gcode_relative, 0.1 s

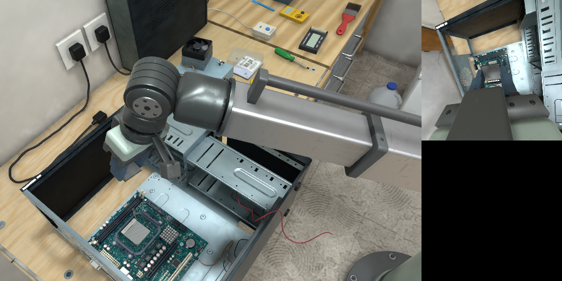R 464 -815 229, 14 -31 -94, -97 13 -19, 37. Camera 673 -500 759, -51 -33 -79, -55 84 1

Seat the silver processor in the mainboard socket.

G91 G1 X9.5 Y0.5 Z-18.9 A3.9 B1.9 C1.2 S32.5
